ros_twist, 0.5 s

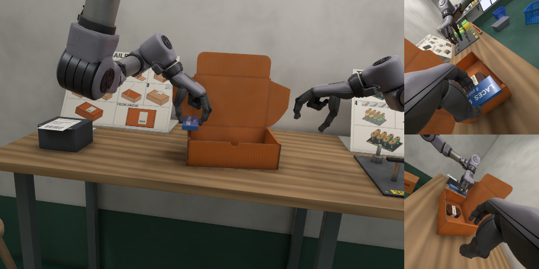R 344 -178 145, 11 32 -94, 32 89 34, 58, tips 15 10 124, 24 83 125, 5 83 125, -11 40 66, -27 38 59. L 341 155 115, 0 0 -100, -13 99 0, 40, tips 15 -19 124, 23 -74 125, 5 -74 125, -12 -42 56, -28 -39 52. Base. Camera -626 -18 371, 95 14 -29, 16 -99 6

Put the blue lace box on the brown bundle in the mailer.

right_twist: {linear: {x: 0.000, y: 0.000, z: 0.000}, angular: {x: 0.00, y: 0.00, z: 0.00}}
right_gripper: {position: 0.057}
right_thumb: {thumb_x: 0.000, thumb_y: 0.000, thumb_z: 0.000}
right_index: {index_x: 0.000, index_y: 0.000, index_z: 0.000}
right_middle: {middle_x: 0.000, middle_y: 0.000, middle_z: 0.000}
right_ring: {ring_x: 0.000, ring_y: 0.000, ring_z: 0.000}
right_little: {little_x: 0.000, little_y: 0.000, little_z: 0.000}
left_twist: {linear: {x: 0.035, y: -0.186, z: -0.042}, angular: {x: 0.00, y: 0.00, z: 0.08}}
left_gripper: {position: 0.025}
left_thumb: {thumb_x: 0.000, thumb_y: 0.000, thumb_z: 0.000}
left_index: {index_x: 0.000, index_y: 0.000, index_z: 0.000}
left_middle: {middle_x: 0.000, middle_y: 0.000, middle_z: 0.000}
left_ring: {ring_x: 0.000, ring_y: 0.000, ring_z: 0.000}
left_little: {little_x: 0.000, little_y: 0.000, little_z: 0.000}
cmd_vel: {linear: {x: 0.000, y: 0.000}, angular: {z: 0.000}}
